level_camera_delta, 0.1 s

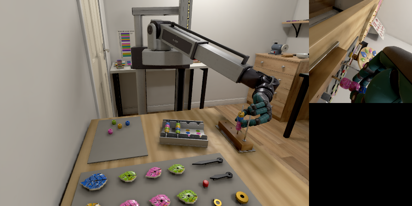R 299 290 492, -93 31 -20, 20 -1 -98, 12, tips 15 34 122, 23 61 123, 6 60 123, -8 29 66, -17 31 57. Camera 372, -1 40 92, 100 2 0

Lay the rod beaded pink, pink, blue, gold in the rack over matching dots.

R500490500500500499488t501511496i499495499m500496498r500500498l500500501
